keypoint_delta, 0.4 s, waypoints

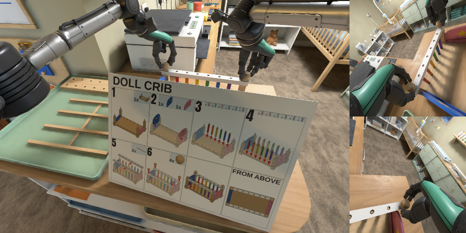R 230 294 484, 0 100 -1, 82 1 57, 26, tips 15 26 124, 24 67 125, 6 66 125, -10 43 56, -22 42 51. L -48 293 572, 0 100 1, -80 1 -61, 26, tips 16 -27 124, 24 -67 125, 7 -67 125, -10 -43 56, -22 -42 50. Base. Head 11 34. Camera 455, -3 71 70, 100 4 0

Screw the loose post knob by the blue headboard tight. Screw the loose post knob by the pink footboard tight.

R501501500527498474470500523t500497500i500503500m500504500r500498506l501498505 L502498499531502476474500523t499503500i500497500m500498500r500502504l500502503 B500500500
